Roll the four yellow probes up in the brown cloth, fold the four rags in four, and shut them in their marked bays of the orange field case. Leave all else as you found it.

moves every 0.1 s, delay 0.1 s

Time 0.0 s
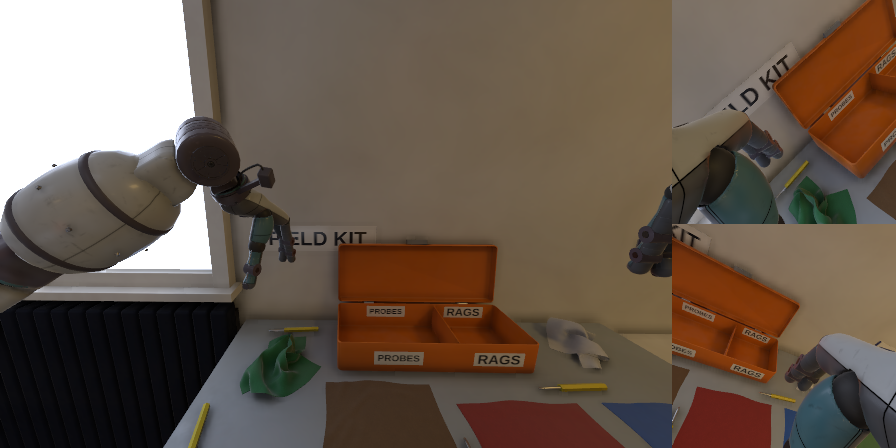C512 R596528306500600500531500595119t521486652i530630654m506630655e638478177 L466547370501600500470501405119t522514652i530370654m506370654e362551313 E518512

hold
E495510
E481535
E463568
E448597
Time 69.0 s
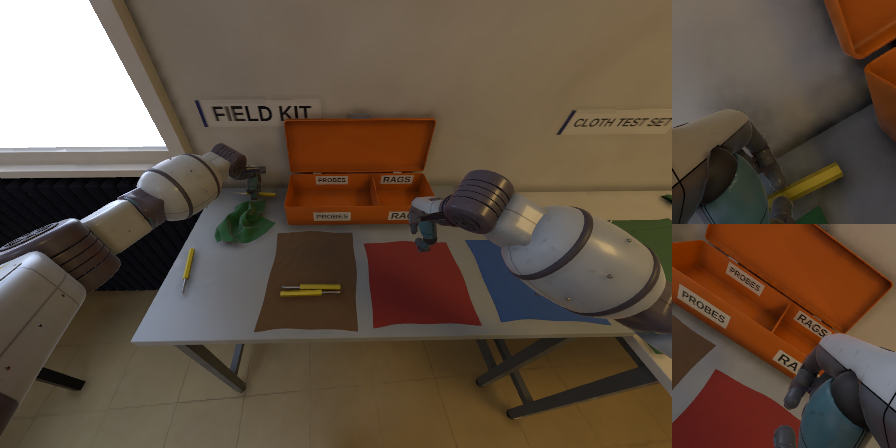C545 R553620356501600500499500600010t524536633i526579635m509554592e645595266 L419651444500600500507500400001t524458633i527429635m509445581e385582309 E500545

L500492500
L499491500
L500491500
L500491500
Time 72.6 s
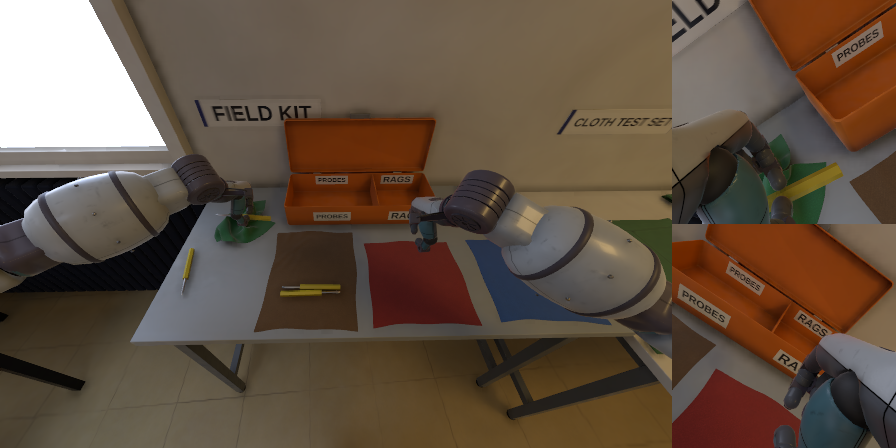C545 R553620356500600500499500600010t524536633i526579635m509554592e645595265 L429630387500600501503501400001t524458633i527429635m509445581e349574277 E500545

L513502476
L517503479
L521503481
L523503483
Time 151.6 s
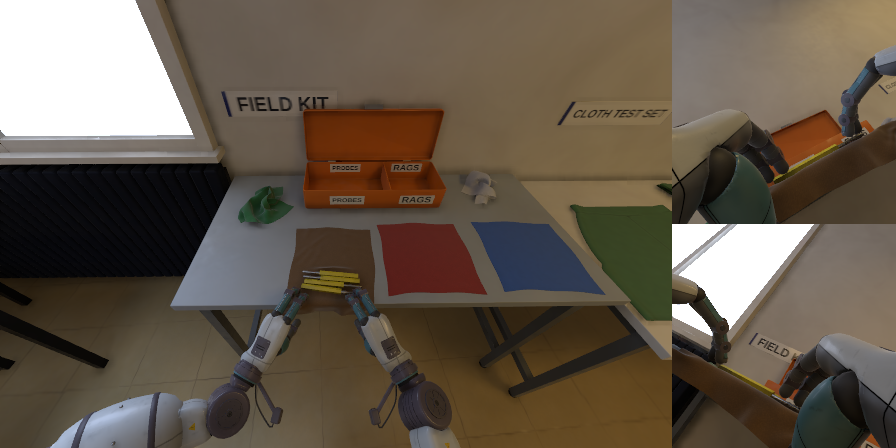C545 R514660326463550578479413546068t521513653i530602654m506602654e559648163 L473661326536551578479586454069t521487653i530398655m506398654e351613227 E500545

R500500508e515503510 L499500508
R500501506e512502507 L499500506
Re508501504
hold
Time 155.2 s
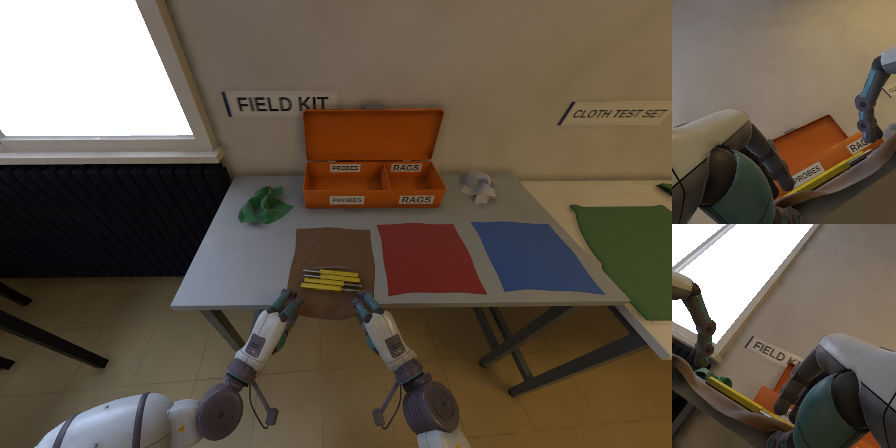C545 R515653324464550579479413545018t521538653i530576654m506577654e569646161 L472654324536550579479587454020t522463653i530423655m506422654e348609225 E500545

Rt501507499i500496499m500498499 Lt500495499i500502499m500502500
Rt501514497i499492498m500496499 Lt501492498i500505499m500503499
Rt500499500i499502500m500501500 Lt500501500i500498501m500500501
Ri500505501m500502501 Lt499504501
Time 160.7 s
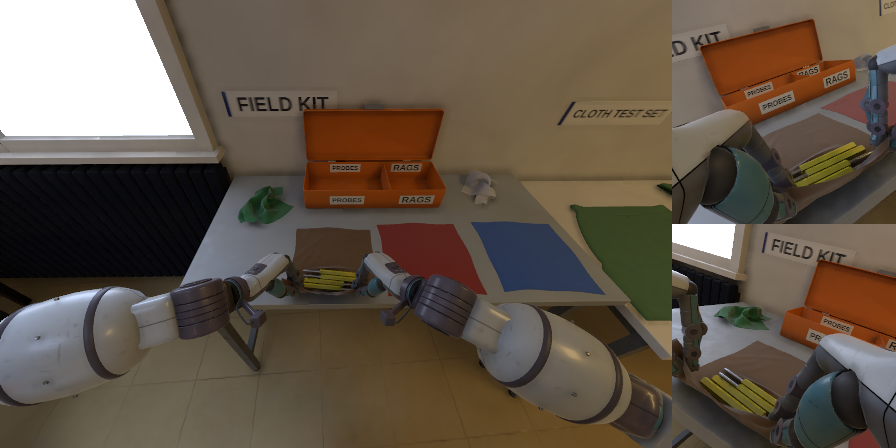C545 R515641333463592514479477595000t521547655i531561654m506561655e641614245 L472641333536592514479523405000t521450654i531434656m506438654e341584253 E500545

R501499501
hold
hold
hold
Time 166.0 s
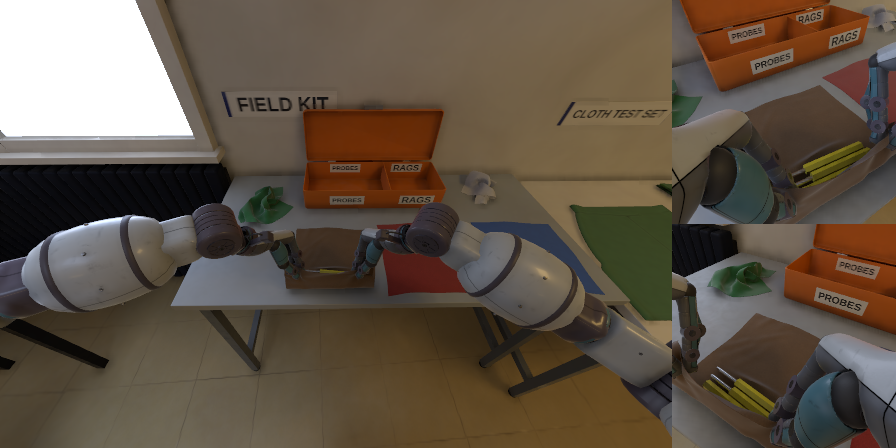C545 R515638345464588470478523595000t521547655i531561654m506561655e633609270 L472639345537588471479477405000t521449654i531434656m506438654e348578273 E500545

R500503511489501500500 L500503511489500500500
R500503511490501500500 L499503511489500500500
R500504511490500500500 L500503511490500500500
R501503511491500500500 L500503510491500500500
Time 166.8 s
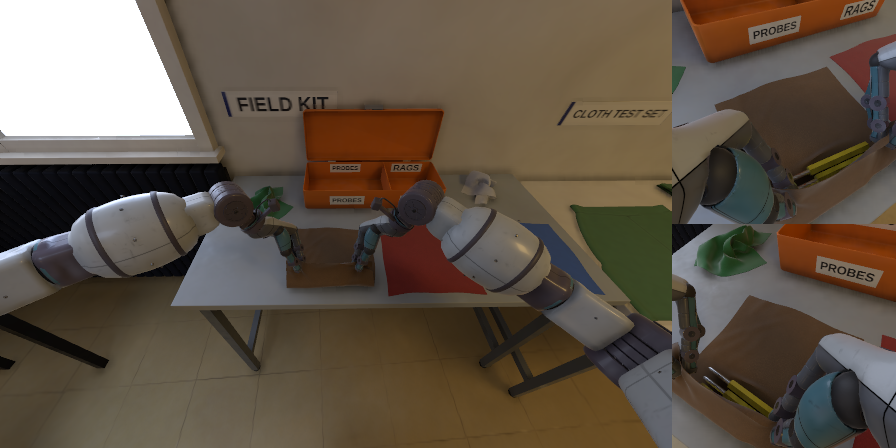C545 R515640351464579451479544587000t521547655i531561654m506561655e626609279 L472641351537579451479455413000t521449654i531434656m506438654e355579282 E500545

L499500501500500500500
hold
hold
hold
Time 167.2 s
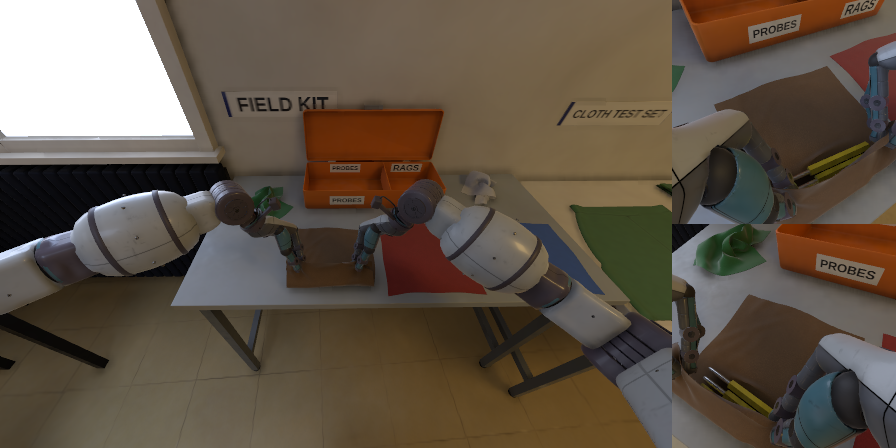C545 R515640351463578450479545587000t521547655i531561654m506561655e626609280 L472641351537579450479455413000t521449654i531434656m506438654e355579283 E500545

hold
hold
hold
hold
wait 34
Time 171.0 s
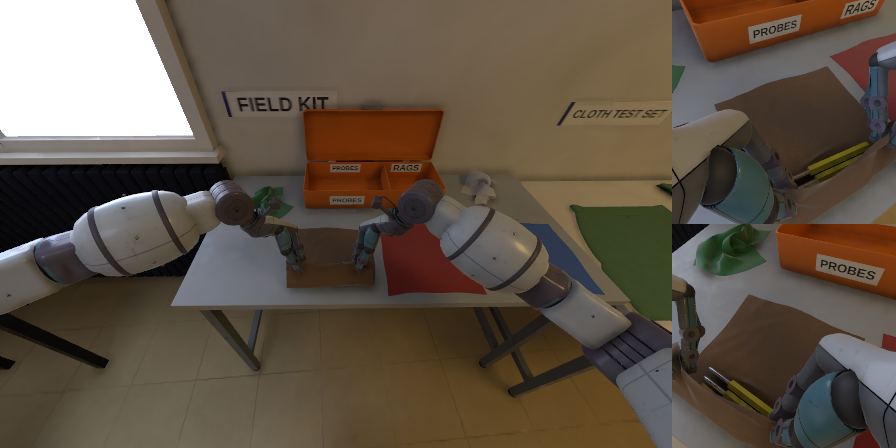C545 R515640351463578450479545587000t521547655i531561654m506561655e626609280 L472641351537579450479455413000t521449654i531434656m506438654e355579283 E500545

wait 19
L500500500499500500500
R500501502498500500500 L500501502497500500500
R500503505495500500500 L500503505495500500500
R500504507493500500500 L500504507494500500500
R501505507493500499500 L500504507493500501500
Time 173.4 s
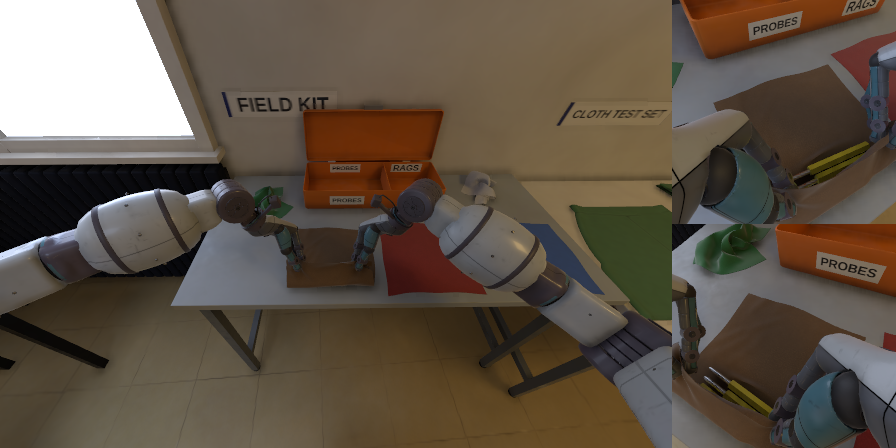C545 R515640352463577448479548585000t521547655i531561654m506561655e625609281 L472641352537577448479452415000t521449654i531434656m506438654e356580284 E500545

R501504506493500499500 L501504506493500501500
R500504505493500500500 L500504506493500500500
R500504506494500500500 L500504506493500500500
R500505506494500500500 L500504506493500500500e508500511
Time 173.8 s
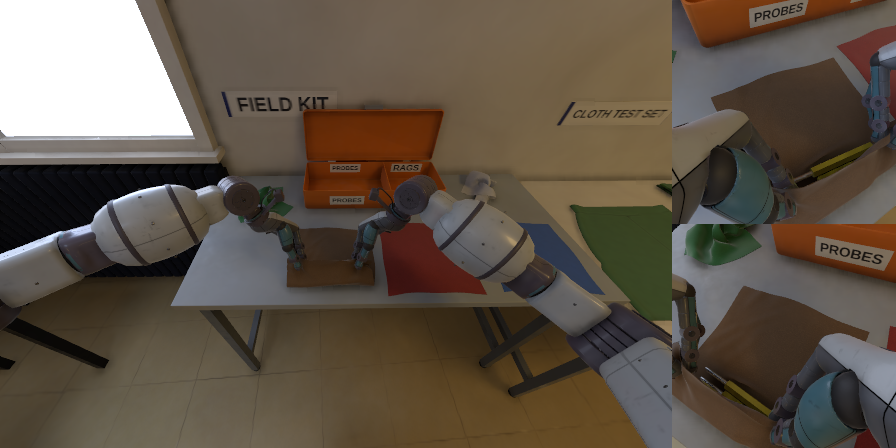C545 R515642354464571439479557579000t521547655i531561654m506561655e620609285 L472643355537570439479443421000t521449654i531434656m506438654e361581289 E500545

R500505506494500500500 L500505506493501500500m500505498
R500506505493500500500 L500505506494500500500
R500504506494500500500 L500504505494500500500
R500505505494500500500 L499505504494500501500
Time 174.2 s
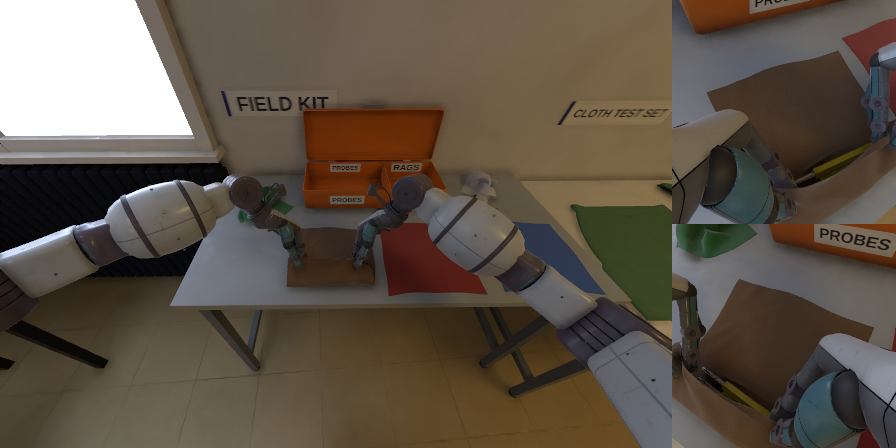C545 R515643356464565434479563574000t521547655i531561654m506561655e618609287 L472644356537565433479436426000t521449654i531434656m506438654e363581292 E500545

R500505504494500499500 L500506504493500500500
R500504504495500499500 L500504504495500500500
hold
hold
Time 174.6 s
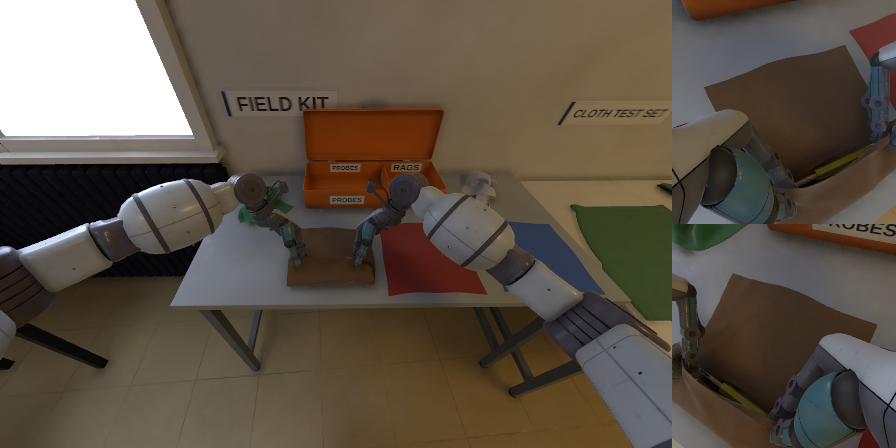C545 R515645357464560428479569569000t521547655i531561654m506561655e614609290 L472646357537559428479430432000t521449654i531434656m506438654e367583294 E500545

hold
hold
hold
hold
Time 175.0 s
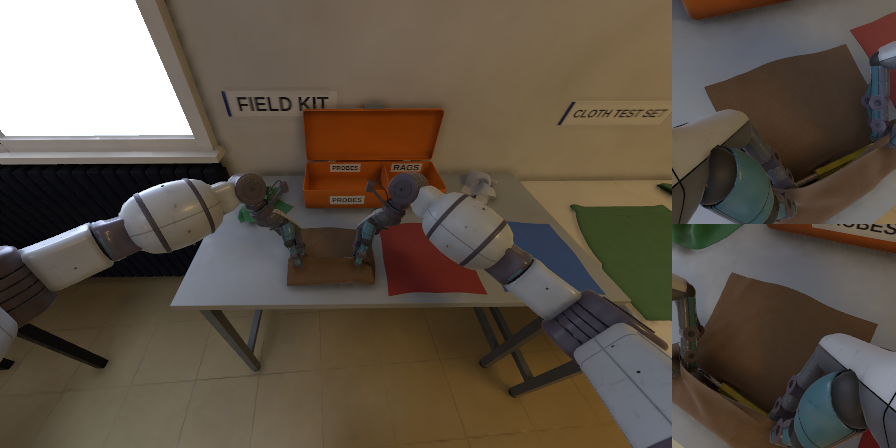C545 R515645358464560428479570569000t521547655i531561654m506561655e614609290 L472646358537559428479430432000t521449654i531434656m506438654e367583295 E500545

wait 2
L500500500
Rt502520493i498490496m500496497 Lt502483494i498513495m500503498
Rt501510496i499503501m500503499 Lt501494497i498505497m500497499
Rt501499498i499508500m500510500 Lt501505499i499495499m500491500
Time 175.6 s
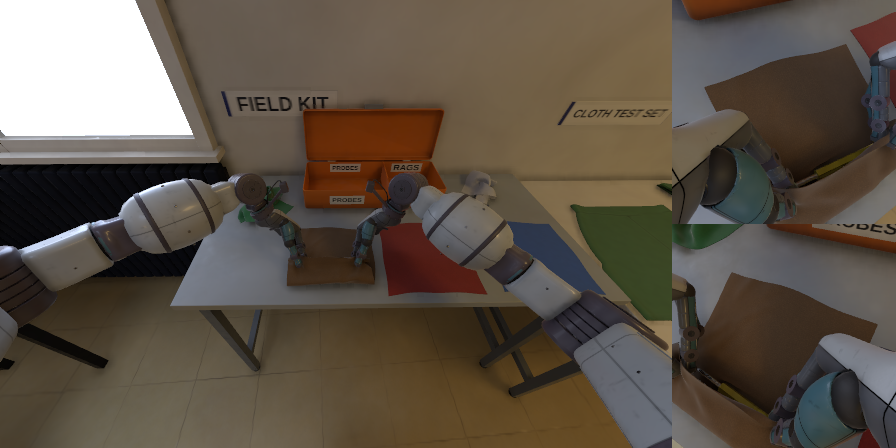C545 R515645358464560428479570569000t521547655i531561654m506561654e614609290 L472646358537559428479430432000t521449654i531434656m506438654e367583295 E500545

Rt501495499i500511500m500512500 Lt501508500i500491500m500490501
Rt501493500i500510499m500510501 Lt501510501i500493499m500491501
Rm500504500 Lt500505501i500497500m500496501
Rt500499500i500502500 Lm500499500
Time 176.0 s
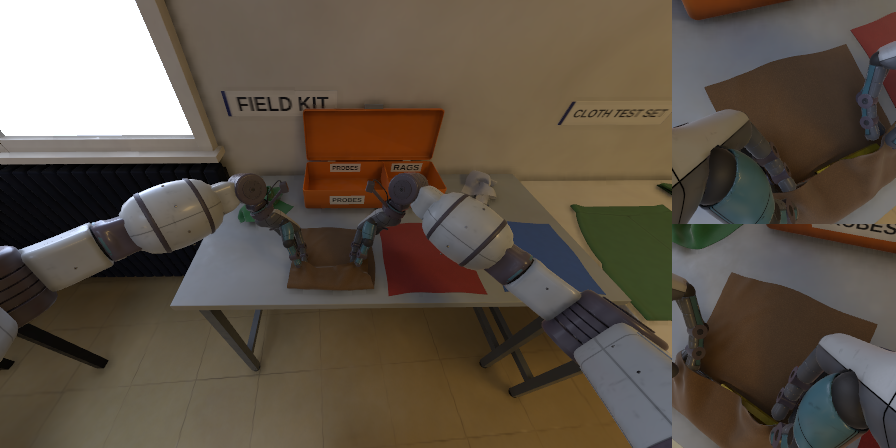C545 R515645358464560428479570569008t521544653i530572655m506573654e614609290 L472646358537559428479430432009t521456653i530426655m506427654e367583295 E500545

Rt500499500
Rt500496500i500503500m500504500 Lt500503500i500497500m500497500
Rt500495500m500505500 Lt500504500i500496500m500496500
Lm500496500
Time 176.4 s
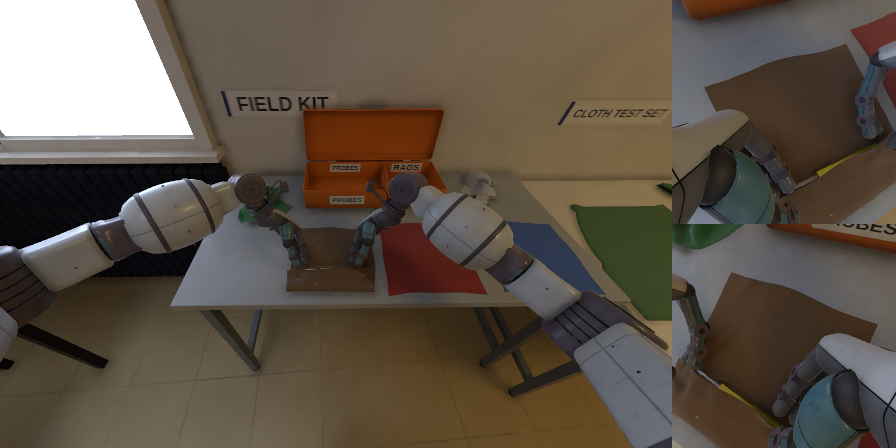C545 R515645358464560428479570569015t521540653i530576655m506576654e614609290 L472646358537559428479430432014t521459654i530424655m506425654e367583295 E500545

hold
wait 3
R500500501 L500500501
R500500502 L500500503
R500500505 L500500505
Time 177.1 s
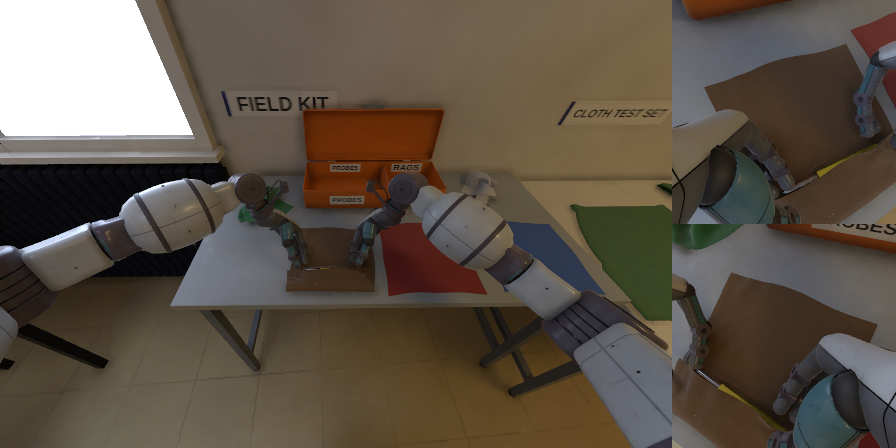C545 R515645358464560428479570569020t521538653i530578655m506578654e614609290 L472646358537559428479430432019t521462654i530422655m506422654e367583295 E500545

R500499507 L500500506
R500499508 L500499508
R500499509e498495505 L500499509
R500499509 L500499510
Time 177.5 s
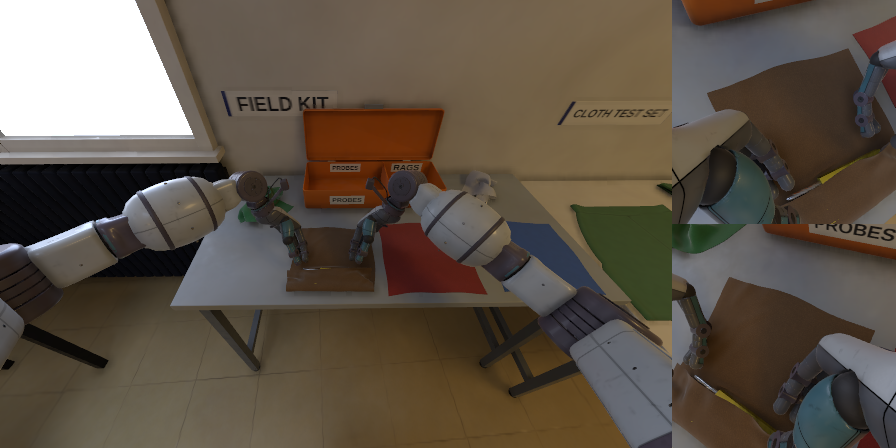C545 R515645360464560428479570568020t521538653i530578655m506578654e613609292 L472645361537559428479430432019t521462654i530422655m506422654e368583296 E500545

R501498510 L500499509
R501498509501501500500 L500498509501500500500
R501496509503501500500 L500496508503500500500
R501494507505500500500 L499494508505500500500
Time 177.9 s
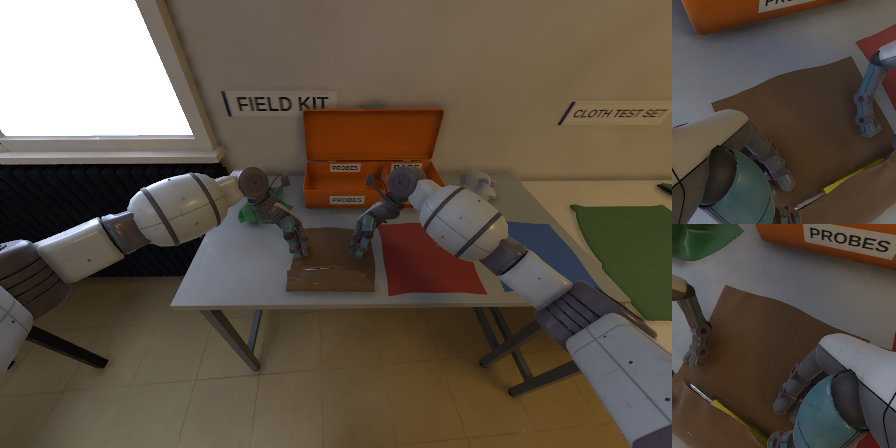C545 R515644364464560429479569569020t521538653i530578655m506578654e612607294 L472645364537559428479430431019t521462654i530422655m506422654e370583298 E500545

R501493506506500500500 L499492506506500500500
R502492505506500501500 L499491505507500500500
R501491505507500501500 L499491505507500500500
R501492504508500500500 L499492505508500500500
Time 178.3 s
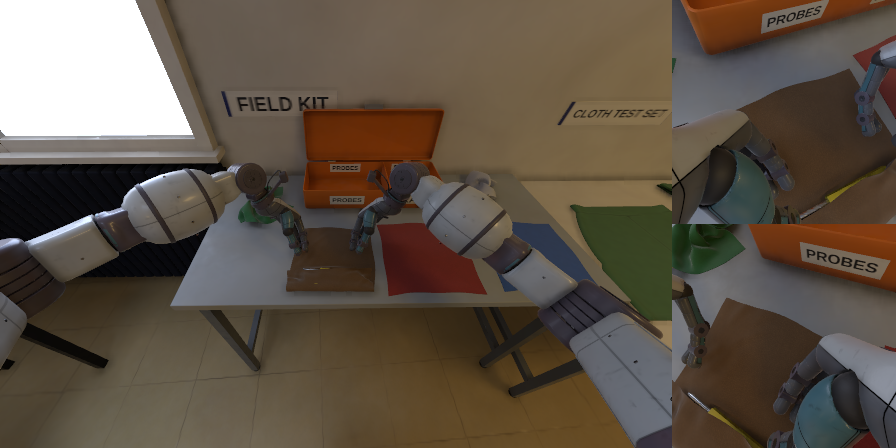C545 R516641367463565434479563574020t521538653i530578655m506578654e613607294 L471642367536566434479437426019t521462654i530422655m506422654e369581297 E500545

R501492504507500500500 L498492505508500500500
R501493504506500500500 L498493503506500500500
R502494504505500500500 L499494503505500500500e494494497
R501495502504500500500 L500496502504500500500
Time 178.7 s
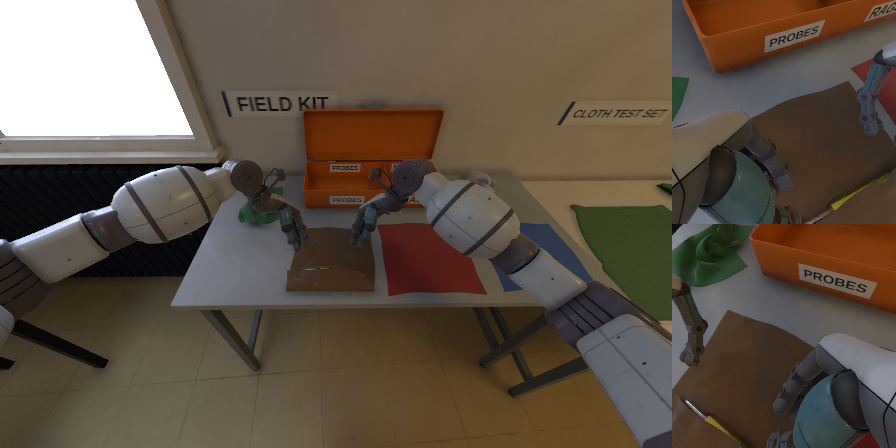C545 R516638370463572441479555581020t521538653i530578655m506578654e615606293 L471639370536572441479445419020t521462654i530422655m506422654e366579296 E500545

R501497502503501501500 L500497502503500500500
hold
R500500500500500500500
hold
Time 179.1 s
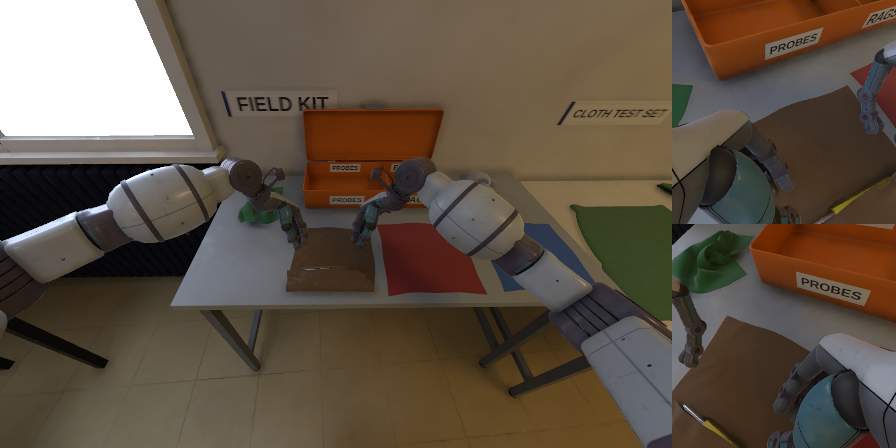C545 R516637370462573444479553582020t521538653i530578655m506578654e616606292 L471638370536574443479447418020t521462654i530422655m506422654e365578295 E500545

hold
R499500499501500499500i500501500 L498499499501501500500
R498499498502499498500t500498500i500502500m500502500 L497498499503503501500
R497498495502499497500 L495497498505506502500
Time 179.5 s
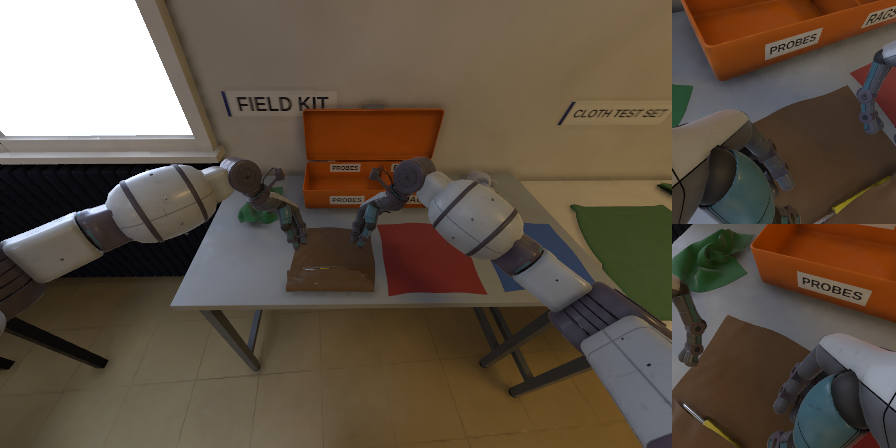C545 R516637370464574444480553583020t521538653i530578655m506579654e616605292 L470638370536574443478448418020t521462654i530422655m506422654e365578295 E500545

R496497494503499496500i500502500 L494496497506508502500
R495497492504499495500t500498500i500502500m500502500 L492496496508510503500
R493496491504498494500i500502500 L491495496510511504500
R493497490504498493500t500497500i500503500m500503500 L490494495510512504500
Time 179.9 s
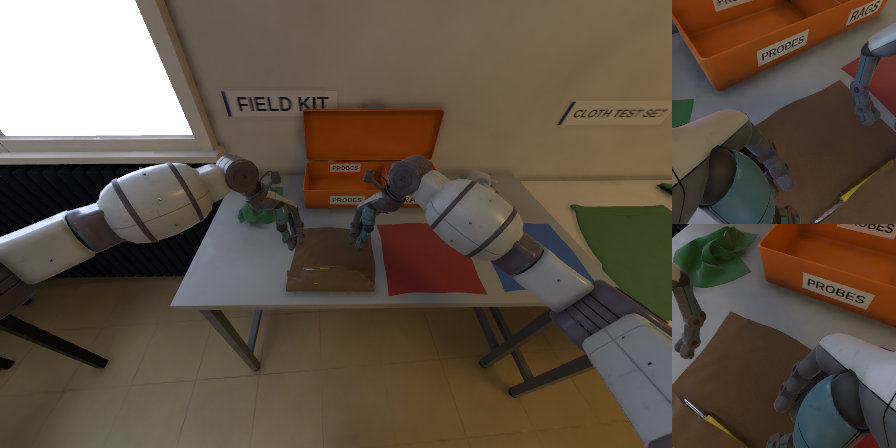C545 R515637367469579447481550585025t521535653i530581655m506581654e616605292 L467637369526581448470455416020t521462654i530422655m506422654e363577294 E500545

R493497490505498493500i500502500m500502500 L489494495510513504500
R493497490505498493500t500497500i500503500m500503500 L490494495510513504500
R493496491505497493500m500501500 L490495495510512504500
R493497491504497493500t500497500i500503500m500503500 L490495495510512504500
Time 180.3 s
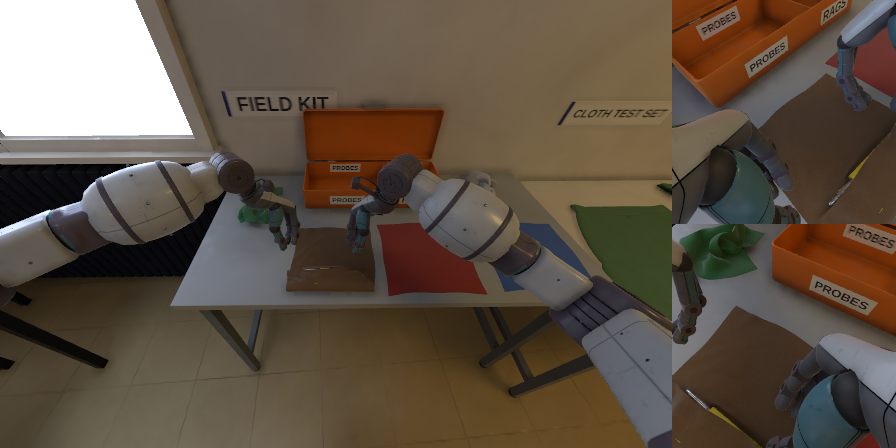C545 R512635364478585452484546588032t521532653i530584655m506584654e616603294 L462635367512589457457465416020t521462654i530422655m506422654e360574291 E500545

R493497491504498493500i500501500m500502500 L489495495510513504500e490490492
R493497490504498493500t500496500i500503500m500504500 L489494495510513505500
R493497490505498493500t500498500i500502500m500501500 L489494494510512504500
R493498490505498493500t500496500i500504500m500504500 L490495494510512504500
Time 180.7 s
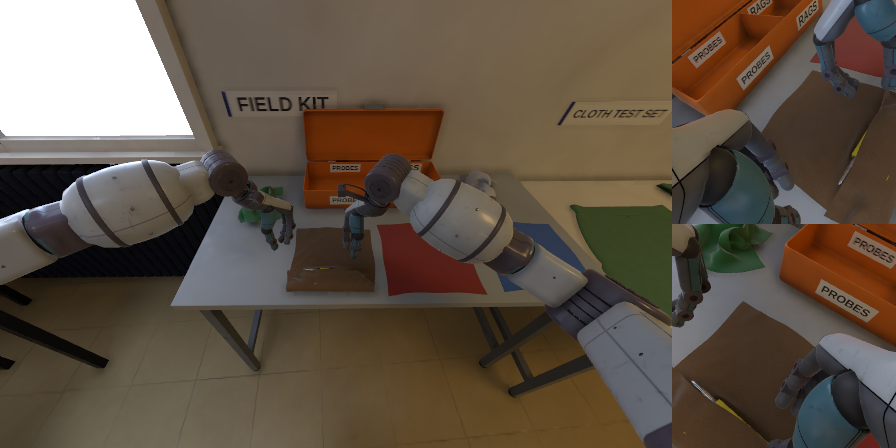C545 R510635360488589457485541590038t521529653i530587655m506588654e615602296 L457633366500595469445474421020t521462654i530422655m506422654e356571288 E500545

R493497490505498493500t501498500i500502500m500501500 L489495495510512504500
R493497490504498493500t501496500i500504500m500504500 L489496495510512503500
R492499488504498493500t500498500i500501500m500501500e494495508 L487499494510512500500
R490499486504499494500t500496500i500504500m500504500 L486503495510510495500
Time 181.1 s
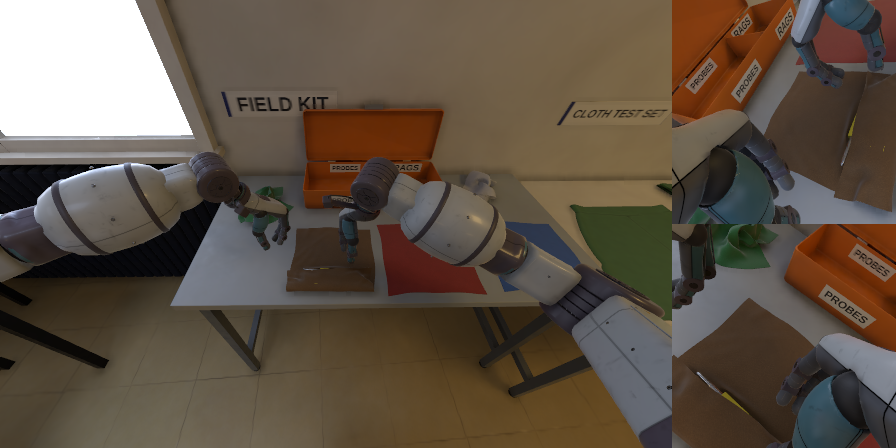C545 R508634356498593463487537592045t521525653i530591655m506591654e612601299 L452631364491598484433482428020t521462654i530422655m506422654e351569283 E500545

R489500483505500495500t500498500i500501500m500502500 L486506495510508491500
R489502481504501497500t500496500i500504500m500505500 L485509496509507488500
R490504480503502499500t500499500i500501500m500501500 L486510496509507487500
R490504481503503500500t500496500i499504500m500504500 L486510497508506486500
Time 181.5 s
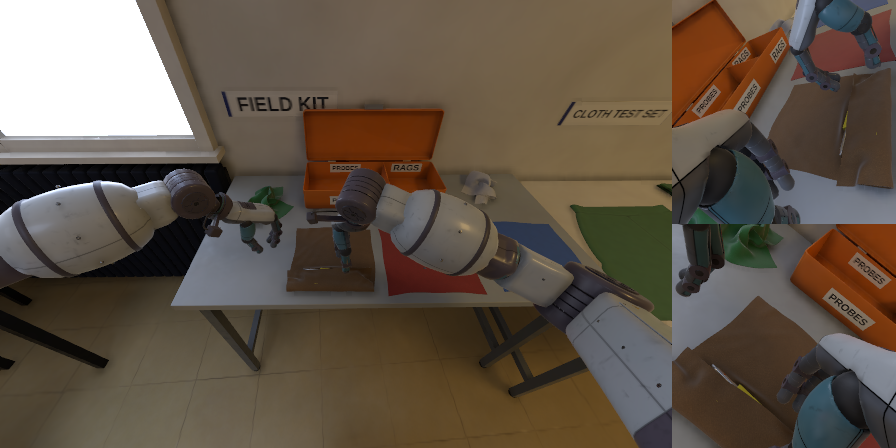C545 R504634349504595469489531594052t521522653i530594655m505595654e610601300 L447634363502600499423501436020t521462654i530422655m506422654e344569272 E500545

R490504481503503500500t500498500i499501500m500501500 L487510497508506486500
R489504481503503500500t500495500i500504500m500504500 L486510497509506487500
R489504481503503500500t500499500i500501500m500501500 L485511497509506487500
R489504481503503500500t500496500i500504500m500504500e495507499 L486511497508506486500
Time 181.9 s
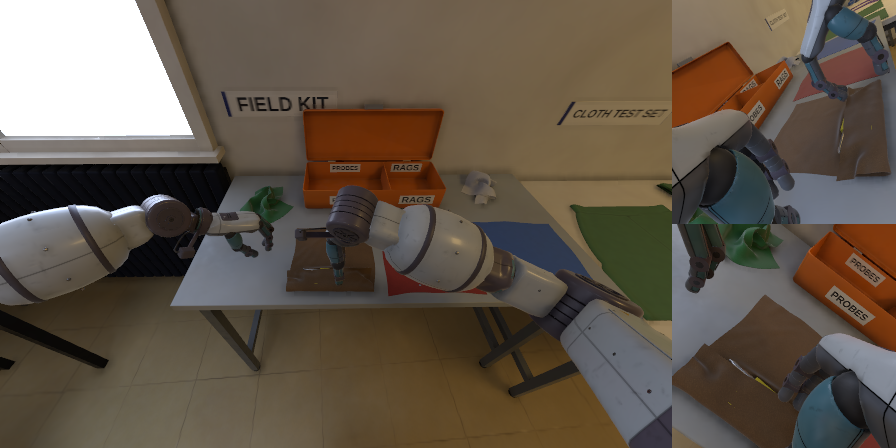C545 R499636342502596473494527596059t521518653i530597655m505598654e609605298 L442637362520597510420523444020t521462654i530422655m506422654e339569260 E500545

R490505481503503500500t500499500i500501500m500501500e495506499 L486511497508506486500
R490505482503503500500t500496500i500504500m500504500 L486511498509507487500
R491506482502503500500t500499500i500501500m500501500 L486511498509506487500
R493509486501502500500t500496500i500504500m500504500 L488510498508506488500
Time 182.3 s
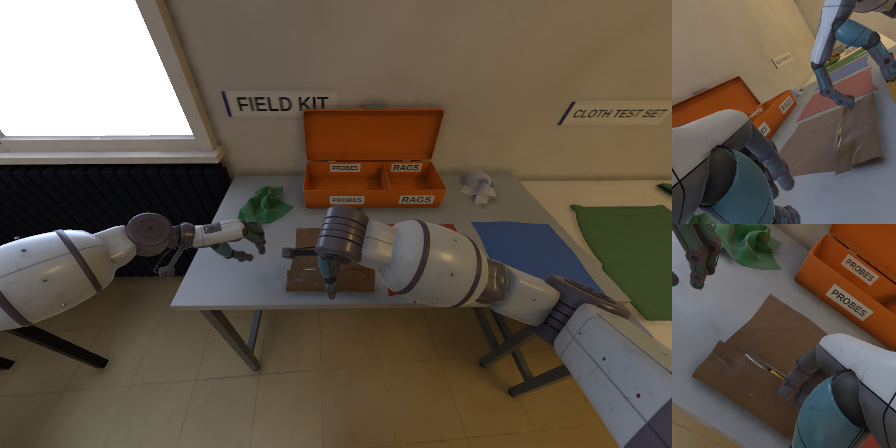C545 R495638335500598478498522598064t521516653i530600655m505601654e606608298 L437641362538590519421543456020t521462654i530422655m506422654e337574251 E500545

R495510491501502500500t500495500i500505500m500505500 L490509498506505490500
R498510496 L493506499505504492500e504516493
R499508498 L496505499503502494500
R500505500 L498502500502501497500
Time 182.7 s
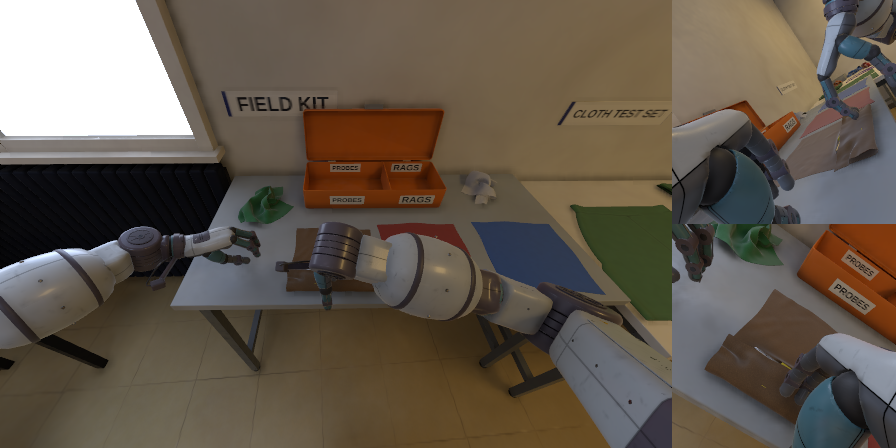C545 R494641331500598479500521598074t521511653i530605655m505606654e605611296 L433644361551583524425556465020t521462654i530422655m506422654e338583245 E500545

L500501500
hold
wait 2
R500501500
R500502500
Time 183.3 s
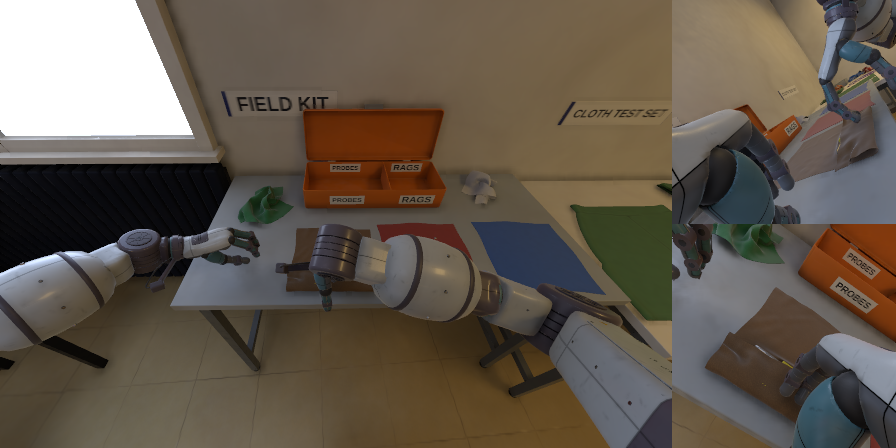C545 R493642331500598479500521598074t521511653i530605655m505606654e604611296 L433644361552582525426558466020t521462654i530422655m506422654e339585244 E500545

R500502500
R500502500
R500502500
R500503500
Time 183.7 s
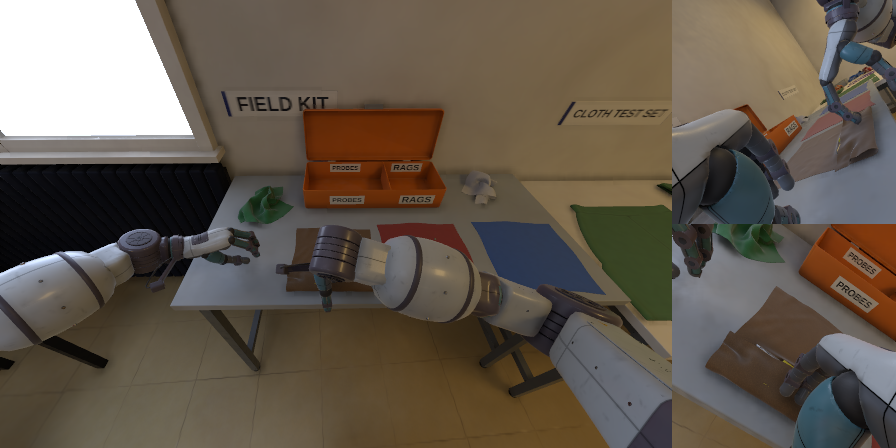C545 R493643331500598479500521598074t521511653i530605655m505606654e605612295 L433644361552582525426558466020t521462654i530422655m506422654e339585244 E500545

hold
R500502500
R500502500
R500503500
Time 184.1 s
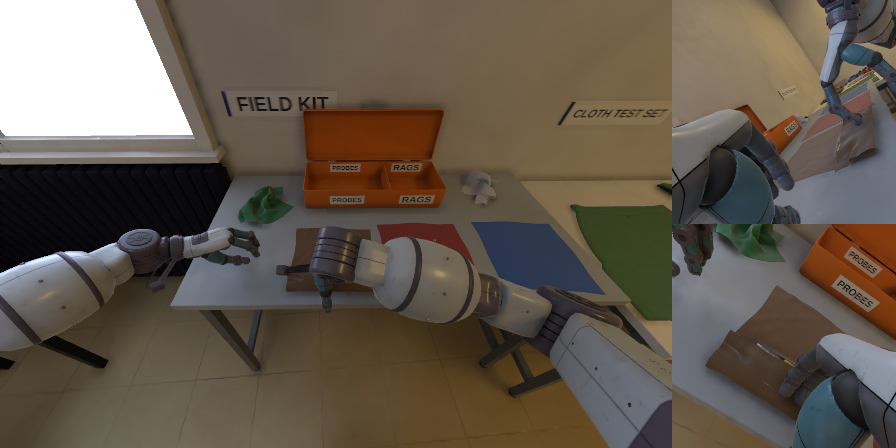C545 R493644331500598479500521598074t521511653i530605655m505606654e605612295 L433644361552582525426558466020t521462654i530422655m506422654e339585244 E500545

hold
R501502500
R501503500
R500500500
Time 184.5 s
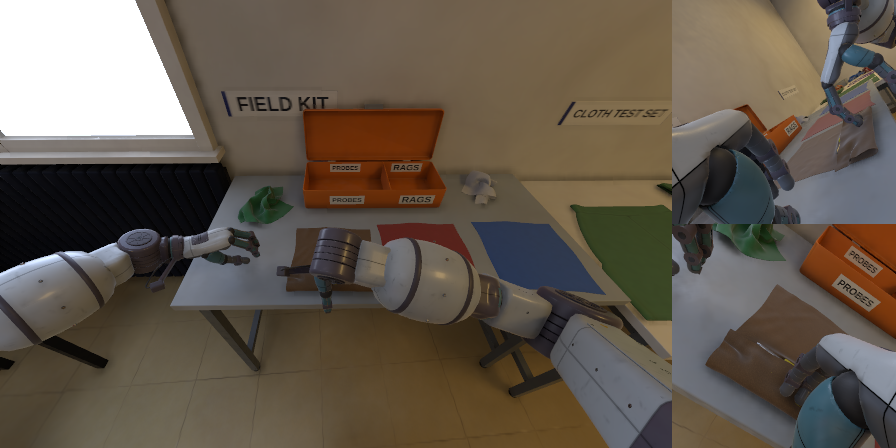C545 R494645331500598479500521598074t521511653i530605655m505606654e605612295 L433644361552582525426558466020t521462654i530422655m506422654e339585245 E500545

hold
hold
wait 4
R500501501
R500501502
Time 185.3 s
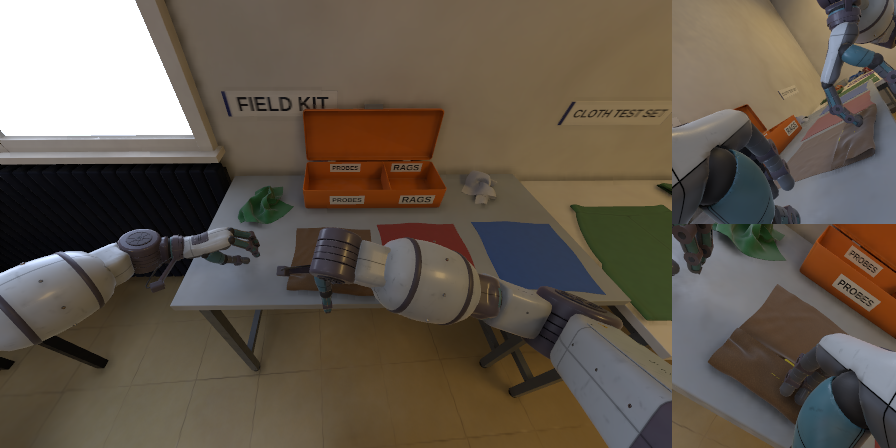C545 R494645331500598479500521598074t521511653i530605655m505606654e605612295 L433644361552582525426558466020t521462654i530422655m506422654e339585244 E500545

R500502503
R500501504
R500501505
R500501505
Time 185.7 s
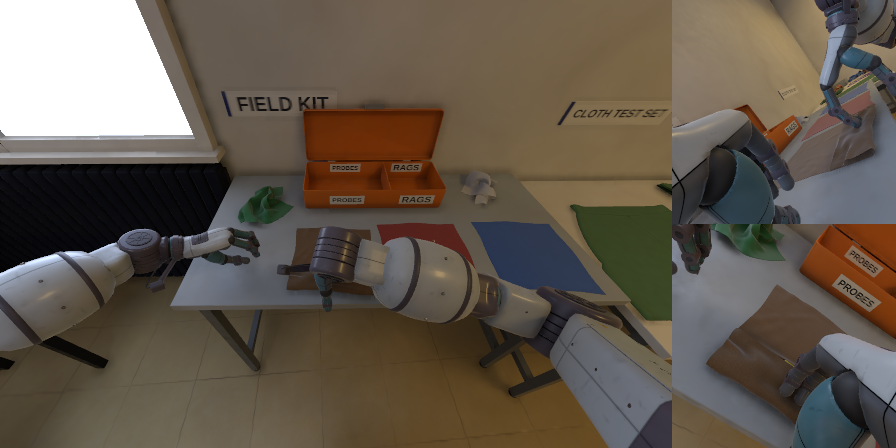C545 R493645333500598479500521598074t521511653i530605655m505605654e605612295 L433644361552582525426558466020t521462654i530422655m506422654e339585245 E500545

R500501505m501501500
R500500505
R500500505i500501500
R500501505m500502501
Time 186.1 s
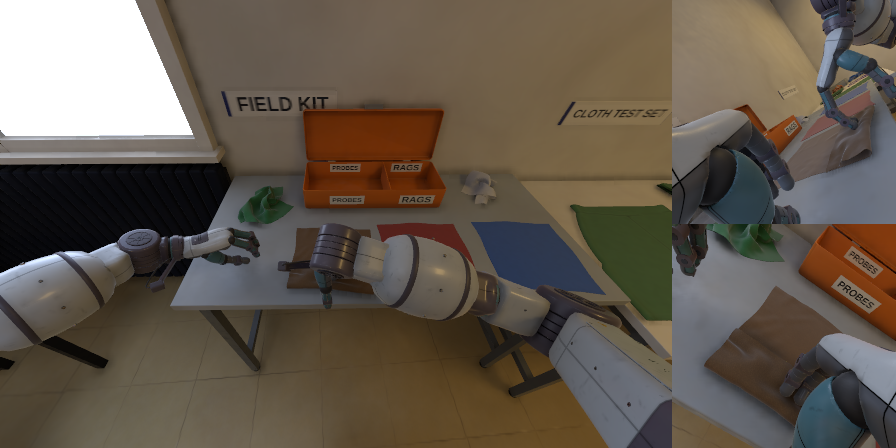C545 R493645335500598479500521598074t521510653i530605655m506605654e604612295 L433644361552582525426558466020t521462654i530422655m506422654e339585245 E500545

R500501505
R500501505
R500501505
R501501505
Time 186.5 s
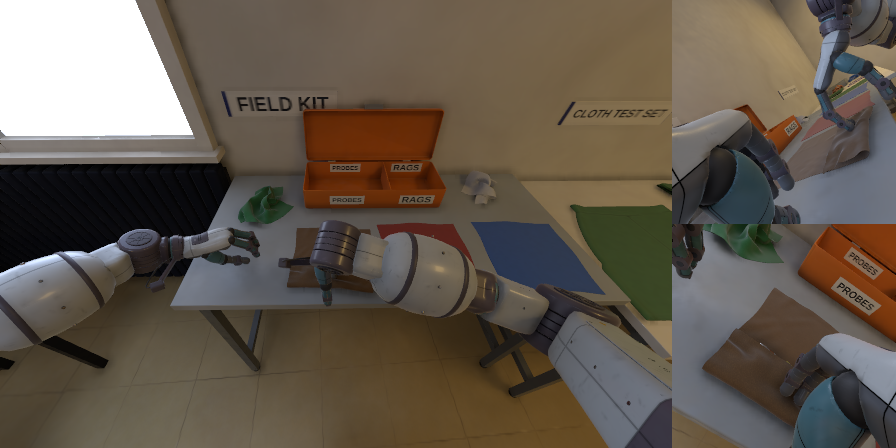C545 R493645337500598479500521598074t521510653i530606655m506605654e604612296 L433644361552582525426558466020t521462654i530422655m506422654e339585245 E500545

R501501505
R500500505m499503501
R500501505
R500501505m499503500
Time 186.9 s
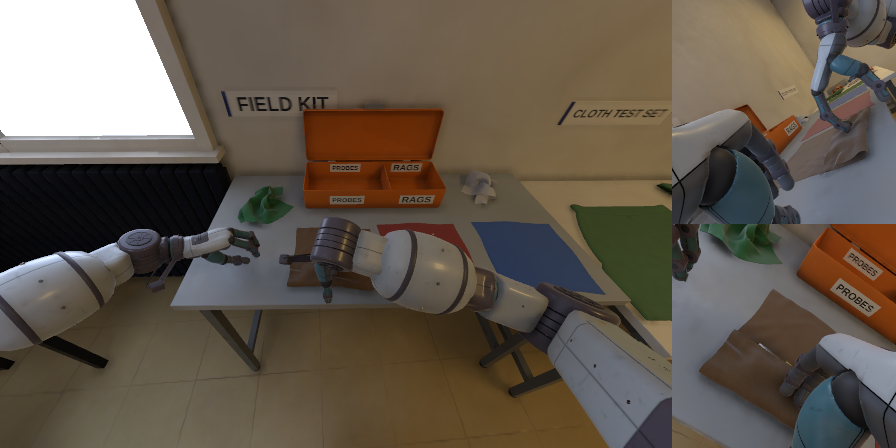C545 R493645338500598479500521598075t521510653i530606655m506605655e604611296 L433644361552582525426558466020t521462654i530422655m506422654e339585245 E500545

R500501505
R500500505m500500499
R500500504m501498500
R500500504
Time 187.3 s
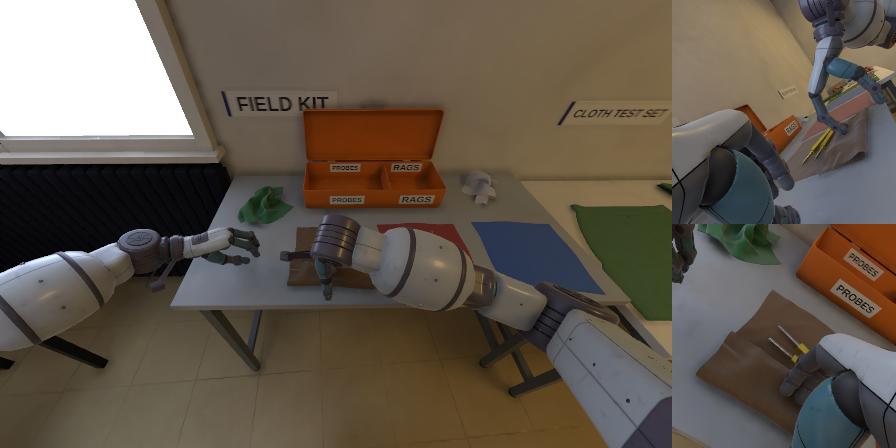C545 R494645340500598479500521598076t521510653i530606655m505607654e604611296 L433644361552582525426558466020t521462654i530422655m506422654e339585244 E500545

R500500504
R500501505
R500501504
hold
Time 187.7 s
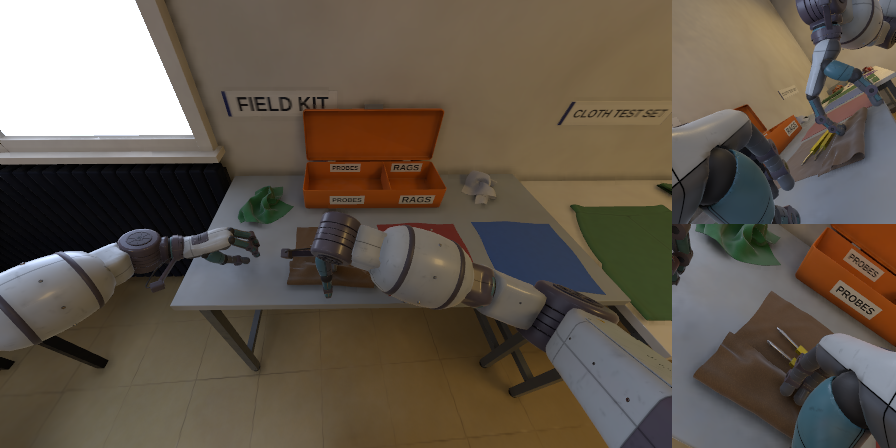C545 R494645342500598479500521598075t521510653i530606655m506605655e603611297 L433644361552582525426558466020t521462654i530422655m506422654e339585245 E500545

hold
hold
R500496500
R500491500
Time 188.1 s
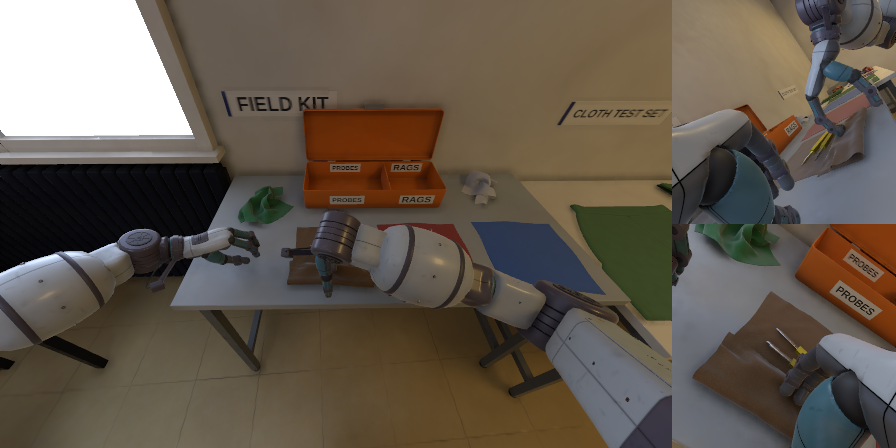C545 R494645342500598479500521598075t521510653i530606655m506605655e603611297 L433644361552582525426558466020t521462654i530422655m506422654e339585245 E500545

R500483500
R503479500501498500500
R511477503502494501500
R520479505503490501500
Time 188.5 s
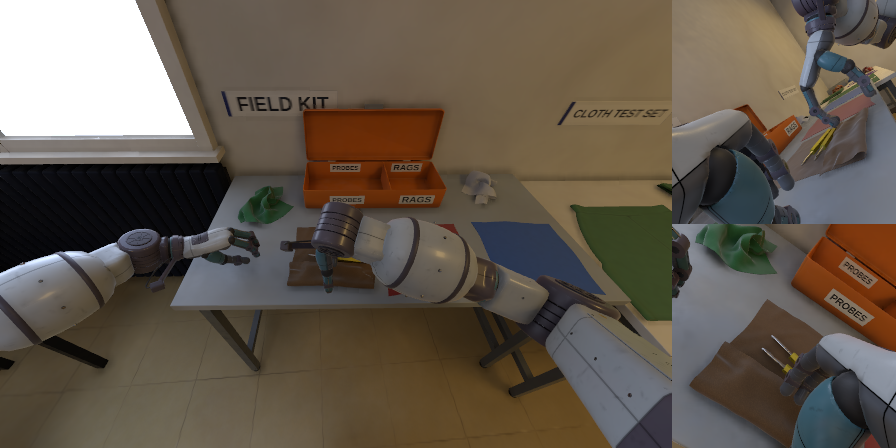C545 R494638342500598480498520598075t521510653i530606655m506605655e603609298 L433644361552582525426558466020t521462654i530422655m506422654e339585244 E500545

R527483507503486501500
R530488507503484502500e540479486
R531491507504484502500
R531491508504484502500
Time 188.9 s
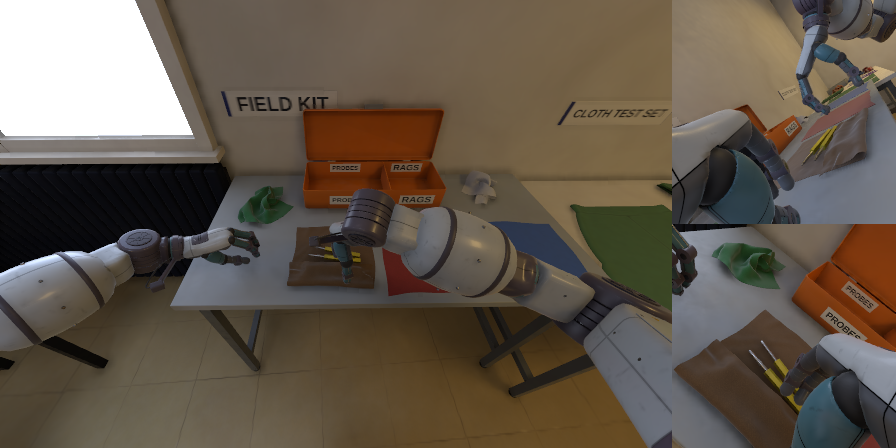C545 R505632345502599485479515596075t521510653i530606655m506605655e616602295 L433644361552582525426558466020t521462654i530422655m506422654e338585244 E500545

R531491508504484502500
R531491508504485502500
R531491507504485502500
R531491507504484503500
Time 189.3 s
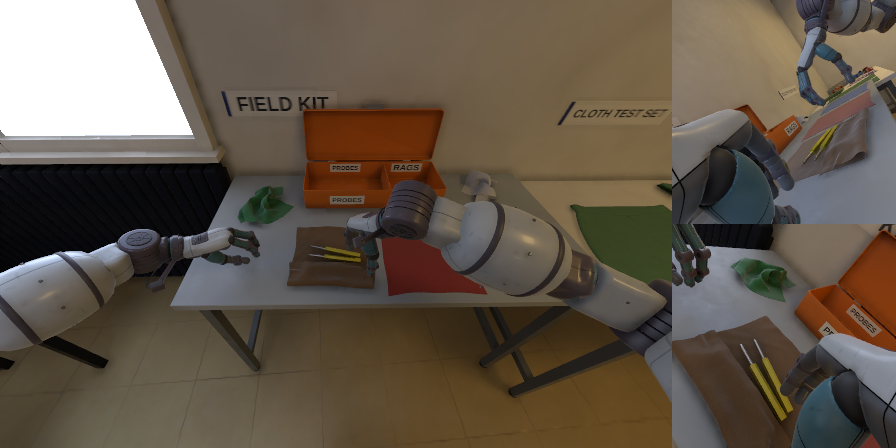C545 R518628349503600492457509590075t521510653i530606655m506606655e631594287 L433644361552581525426558466020t521462654i530422655m506422654e339585244 E500545

R531491508504484503500
R531491508504485502500
R528493507503486502500
R524494506503488502500e519481483
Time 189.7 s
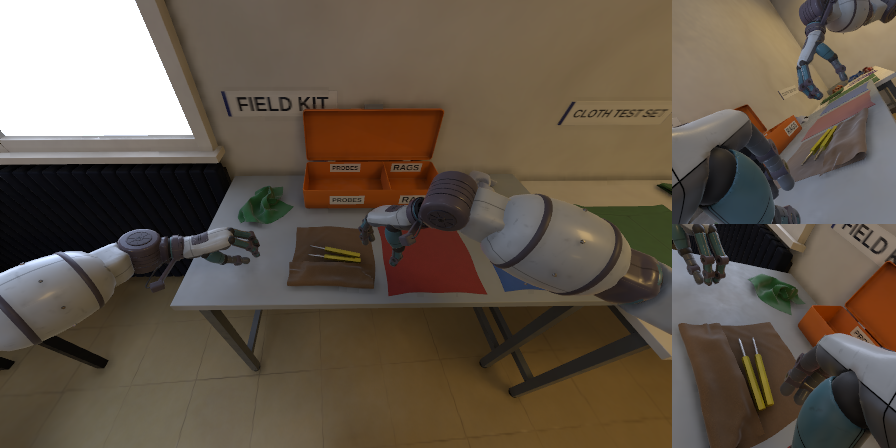C545 R530625352502600498438503578075t521510653i530606655m506606655e643586277 L433644361552582525426558466020t521462654i530422655m506422654e338585245 E500545

R517496505502492501500
R512497503501495501500
R506499502500497501500
R502499501
